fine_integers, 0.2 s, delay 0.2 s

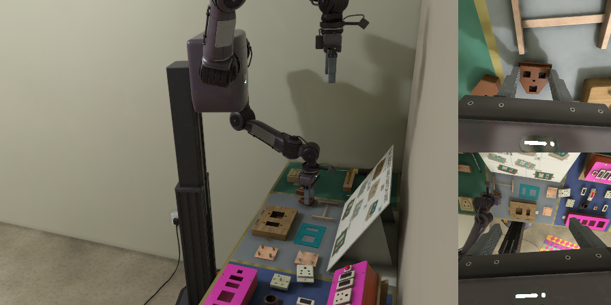R 425 -275 602, 0 0 -100, 0 -100 0, 110. L 383 -10 29, 0 0 -100, -37 -93 0, 47. Base. Camera 327 -1517 870, -16 91 -38, 99 15 -6
42507,-27499,60192,-31415,-23,35,11000,38328,-1016,2934,30815,-5927,-32,4665,0,0,0

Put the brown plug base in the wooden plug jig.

42500,-27486,60198,-31404,-21,24,11000,38027,495,7255,29568,-10528,-40,3665,-4,4,0
